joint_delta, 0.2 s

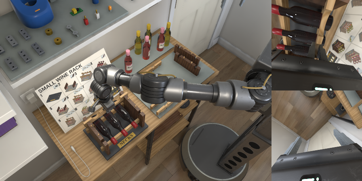R joints 141 54 -141 119 -71 21 -172, 431 -420 291, 0 0 -100, 68 74 0, 110. L joints 97 39 -129 43 -69 30 -2, 609 548 141, 0 -2 -100, 98 -18 0, 12. Torso joints 875. Base. Camera 135 903 1216, 34 -42 -84, -78 -62 0

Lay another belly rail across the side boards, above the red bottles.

R499500500500500500499500 L498500502505502489505499 B500500500
